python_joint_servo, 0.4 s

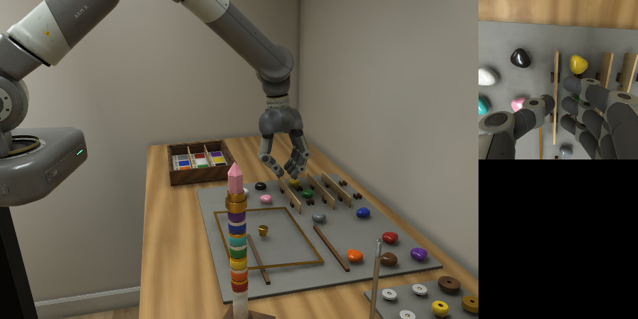R joints -27 44 -4 89 -10 48 -2, 650 252 87, 11 2 -99, 97 20 11, 8, tips 0 -17 176, 30 15 178, 0 15 178, -30 15 178. Torso joints 743. Base. Camera 555 -752 486, -3 94 -35, 100 2 -3
arm.servo_j([-0.464, 0.766, -0.072, 1.553, -0.175, 0.835, -0.037])
arm.gripper.move(0.008)
arm.move_thumb(0.000, -0.017, 0.176)
arm.move_index(0.030, 0.015, 0.178)
arm.move_middle(0.000, 0.015, 0.178)
arm.move_ring(-0.030, 0.015, 0.178)
torso.move(0.743)
base.move(0.000, 0.000, 0.000)

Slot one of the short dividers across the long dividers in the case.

arm.servo_j([-0.453, 0.764, -0.071, 1.563, -0.172, 0.823, -0.044])
arm.gripper.move(0.012)
arm.move_thumb(0.000, -0.020, 0.176)
arm.move_index(0.030, 0.018, 0.178)
arm.move_middle(0.000, 0.018, 0.178)
arm.move_ring(-0.030, 0.018, 0.178)
